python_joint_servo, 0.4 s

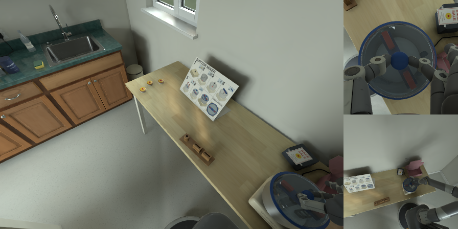R joints 97 50 86 136 -52 38 41, 467 -46 257, 31 39 -86, 82 -58 3, 29, tips 0 -30 174, 30 94 176, 0 23 175, -30 95 177. Torso joints 885. Base. Head 48 51. Camera -12 213 909, 42 47 -78, 74 -67 0
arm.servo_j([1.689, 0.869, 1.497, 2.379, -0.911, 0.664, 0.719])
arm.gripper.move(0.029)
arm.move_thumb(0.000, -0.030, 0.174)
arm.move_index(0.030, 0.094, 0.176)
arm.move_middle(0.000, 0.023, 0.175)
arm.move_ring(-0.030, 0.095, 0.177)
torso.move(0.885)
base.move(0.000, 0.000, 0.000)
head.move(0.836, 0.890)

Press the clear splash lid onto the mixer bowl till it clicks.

arm.servo_j([1.697, 0.877, 1.507, 2.381, -0.928, 0.680, 0.726])
arm.gripper.move(0.036)
arm.move_thumb(0.000, -0.033, 0.174)
arm.move_index(0.030, 0.095, 0.176)
arm.move_middle(0.000, 0.026, 0.175)
arm.move_ring(-0.030, 0.095, 0.176)
torso.move(0.884)
